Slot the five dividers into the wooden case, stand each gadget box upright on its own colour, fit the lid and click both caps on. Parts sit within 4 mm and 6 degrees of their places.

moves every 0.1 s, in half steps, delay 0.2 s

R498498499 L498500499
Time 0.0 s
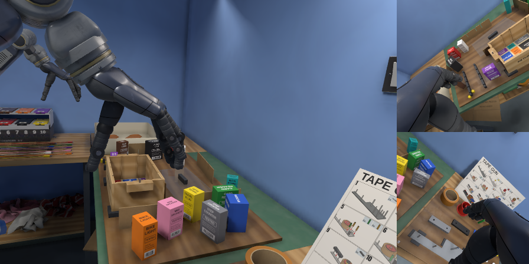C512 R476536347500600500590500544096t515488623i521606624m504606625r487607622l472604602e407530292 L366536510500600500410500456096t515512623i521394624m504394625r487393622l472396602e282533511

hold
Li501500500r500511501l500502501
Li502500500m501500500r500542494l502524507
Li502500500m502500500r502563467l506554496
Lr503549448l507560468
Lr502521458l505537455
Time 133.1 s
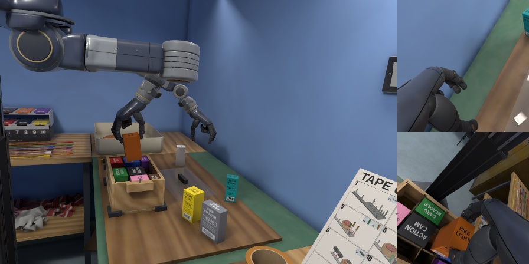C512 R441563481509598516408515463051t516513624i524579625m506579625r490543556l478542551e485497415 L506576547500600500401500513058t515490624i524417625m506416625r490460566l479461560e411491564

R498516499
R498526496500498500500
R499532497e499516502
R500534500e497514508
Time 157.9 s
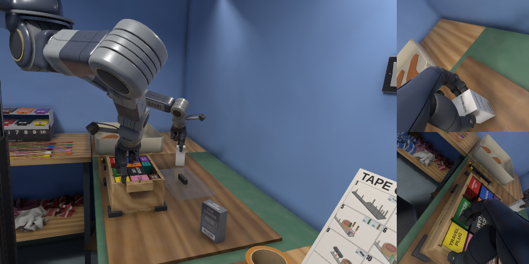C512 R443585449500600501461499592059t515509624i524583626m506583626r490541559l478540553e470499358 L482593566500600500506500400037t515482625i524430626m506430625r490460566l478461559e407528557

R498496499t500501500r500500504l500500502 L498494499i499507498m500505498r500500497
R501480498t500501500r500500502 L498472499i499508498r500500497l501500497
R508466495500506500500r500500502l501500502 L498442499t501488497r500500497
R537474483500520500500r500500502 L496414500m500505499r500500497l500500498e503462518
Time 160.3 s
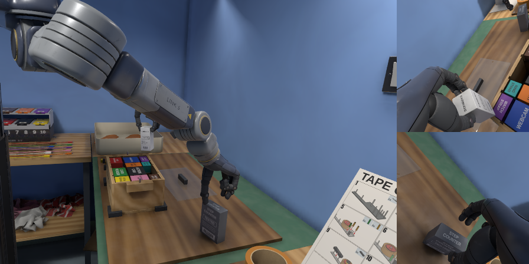C512 R515584421500600500577500564058t515510624i524583626m506583626r490540566l478539559e457497345 L447560509507600496403508524035t516480624i524430626m506430625r490457556l478458551e364505575

L461500438497560498500
L461500438497562498500
L461500438498562499500
L463500439497558501500
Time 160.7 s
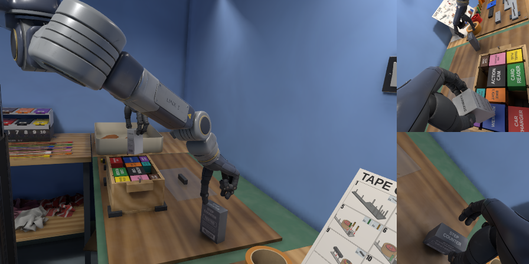C512 R515584421500600500577500564058t515510624i524583626m506583626r490540566l478539559e457497345 L439560495505599491425510565035t516480624i524430626m506430625r490457556l478458551e368494576

L465502443497554501500
L473506457498544499500
L482510472498530499500
L488506485
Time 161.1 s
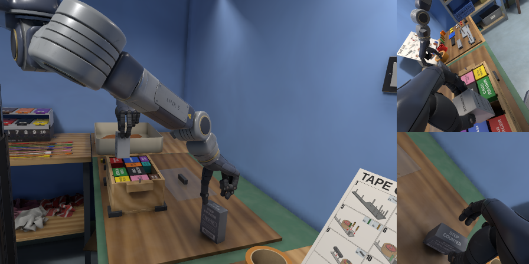C512 R515584421500600500577500564058t515510624i524583626m506583626r490540566l478539559e457497345 L432561483501599489456511589035t516480624i524430626m506430625r490457556l478458551e379495575

L493502496499504502500
hold
hold
hold
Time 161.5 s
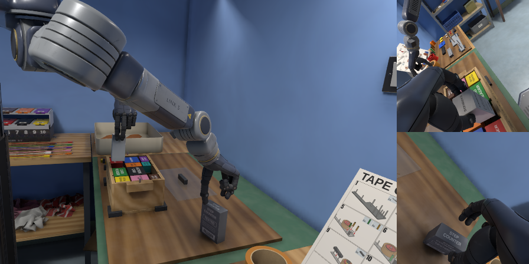C512 R515584421500600500577500564058t515510624i524583626m506583626r490540566l478539559e457497345 L430562481500599488462511592035t516480624i524430626m506430625r490457556l478458551e381497575

hold
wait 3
R499518502t500505500i500495500m500495500 L500508500499496497500
R499536502 L503518499499494497500
R497540501t500505500i500495500m500495500 L500526500
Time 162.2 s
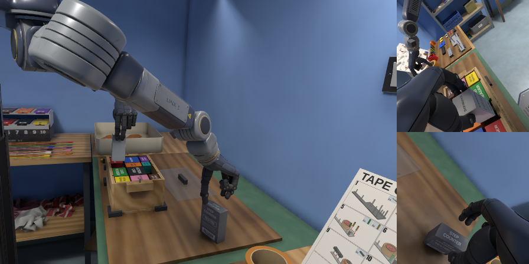C512 R515585421500600500577500564056t515511624i524582626m506582626r490540566l478539559e458498345 L431563482501599488461512591035t516480624i524430626m506430625r490457556l478458551e380498575

R498534499t500504500i500496500m500496500 L498532499e507512500
R497518501t500501500i500499500m500498500 L493534496
R497504501t500505499i500497499m500496499r500500499l501500499 L493530493
Rt500501500i500498500m500498500r500500499l501500500 L493524496
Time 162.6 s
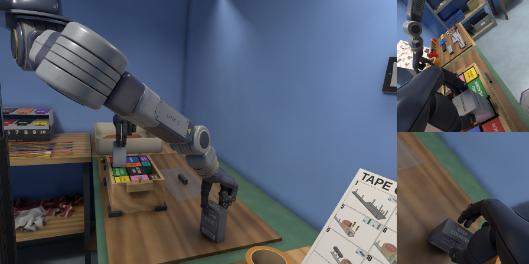C512 R515593421500600500577500564045t515517624i524577626m506576626r490540566l478539559e458504346 L431571481501599487460512591035t516480624i524430626m506430625r490457556l478458551e382501575

Rt500505499i500496499m500497499 L496516500
Rt500499500i500500501m500501500r500500501 L496508502
Rt500499500i500501500 L497504505
hold
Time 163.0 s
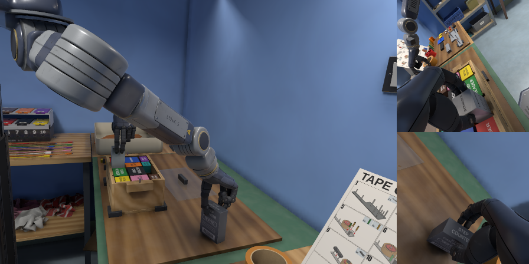C512 R515593421500600500577500564038t515520624i524574625m506574625r490540566l479539559e458504346 L430574481501599487460512591035t516480624i524430626m506430625r490457556l478458551e382503574

L497504501
L498508496504500500500
L499512490509500501500
R498500499 L500524488512500500500e542508489
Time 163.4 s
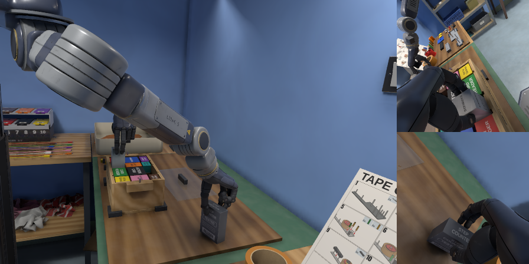C512 R515593421500600500577500564042t515518624i524575625m506575625r490540566l479539559e458504346 L430575481501599489460511591035t516480624i524430626m506430625r490457556l478458551e383504574

L503536488514500500500e544522487
L499540490512500500500e529534488
L497536493507500500500e514534490
L497520498e506518494
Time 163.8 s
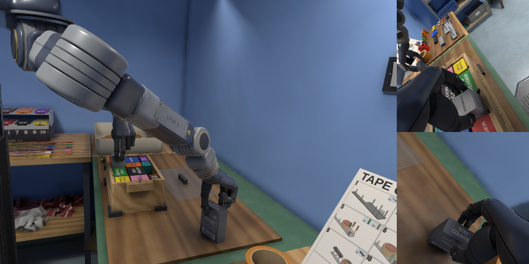C512 R515593421500600500577500564042t515518624i524575625m506575625r490540566l479539559e458504346 L431583479500600498460502592035t516480624i524430626m506430625r490457556l478458551e391508572

Le504502498
hold
L498500499
Rt500504500i500496500m500496500 Lt502491499i499506499m500504499
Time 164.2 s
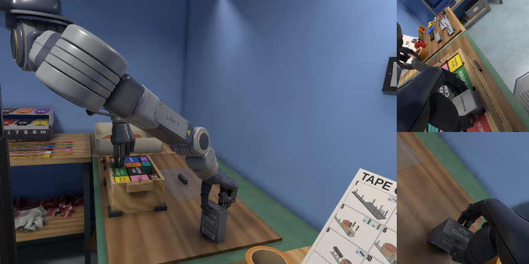C512 R515593421500600500577500564042t515518624i524575625m506575625r490540566l479539559e458504346 L431585479501600499460501592035t516480624i524430626m506430625r490457556l478458551e392510571

Rm500495500 Lt501497500i500502500m500501500
Rt500504500i500496500m500495500 Lt500501500i500499500m500499500
Rt500503500i500496500m500495500 Lt500502500i500498500m500498500
Rt500503500i500496500m500495500 Lt500503500i500497500m500496500
Rt500503500i500496500m500495500 Lt500504500i500496500m500496500
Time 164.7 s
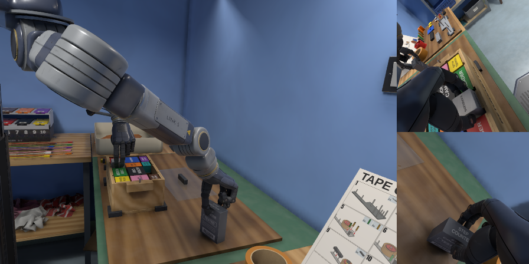C512 R515593421500600500577500564032t515523624i524570625m506569625r490540566l479539559e458504346 L431585479501600499460501592038t516482625i524429626m506428625r490457556l478458551e392510571

Rt500504500i500496500m500498500 Lt499505500i500492500m500495500r500502504l500501504
Rt500499500i500496500m500501500 Lt499505500l500501503
Rt500502500i500499500m500498500 Li499497500r500502506l501502506
Rt500506499i499498500m500496499r500500498l500500499 Lm500499500r500500504l501500503
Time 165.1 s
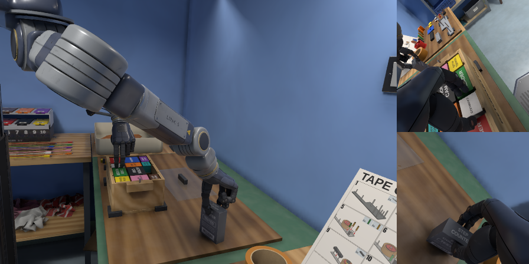C512 R515593421500600500577500564027t515524624i524567625m506567626r490540566l479539559e458504346 L431585479501600499460501592048t516486625i524423626m506423625r490458558l478459553e392510571

Rt501512498i499497499m500494498r500500497l500500497 Lr500500504l500500503
Rt501512497i499495498r500500497 Lt499500500l500500502
R497494501t501513497i499494498m500493498r500500497l501500497 L497498501r500500502
R497474501r500500497 L497484501r500500502
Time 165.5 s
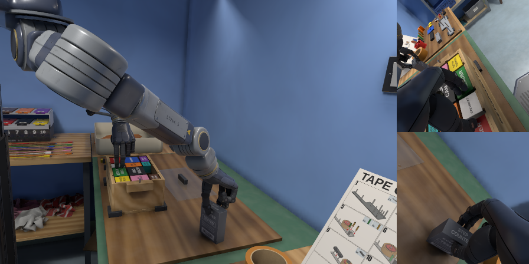C512 R515593421500600500577500564026t515525624i524566626m506566625r490540564l479539557e458504346 L431585479501600499460501592051t515488625i523421626m506422625r490459564l478460558e392511571

R499448502r500500497l500501498 L497468501t500498500l501500501
R498420499r500500497l500500498 L497466501t500497500r500501501
R496404502501500498500e491428492 L496470500l500501501
R485402512501502498500i500494499r500501497l500501498e490430496 L498482499t500498500
